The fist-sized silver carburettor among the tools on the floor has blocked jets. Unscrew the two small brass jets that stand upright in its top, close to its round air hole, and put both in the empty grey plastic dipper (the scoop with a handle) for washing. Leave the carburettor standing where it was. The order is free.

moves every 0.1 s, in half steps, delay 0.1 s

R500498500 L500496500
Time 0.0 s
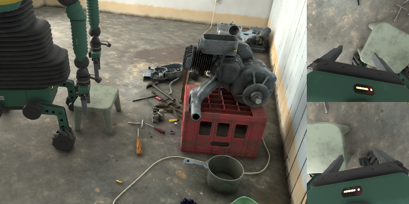C531 R418707564500600500508500400110e411561562 L419697653500600500508500400110e409551652

B499498502
B498493508
B495487517
L498496499 B493480526
B491474533
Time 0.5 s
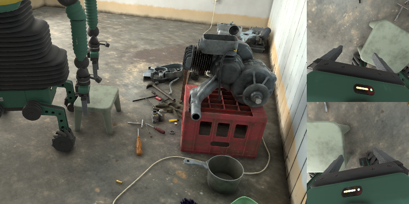C531 R418707564500600500512500401110e410561561 L415697653500600500512500401110e407551651

B489468541
B487462548
B486456555
B485452561
B484448566
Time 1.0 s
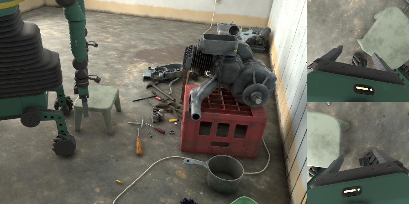C531 R417707559500600500529500404110e410561556 L398697646500600500529500404110e392551644

B483444570
B482441575
B482438578
B481436580
B481436581
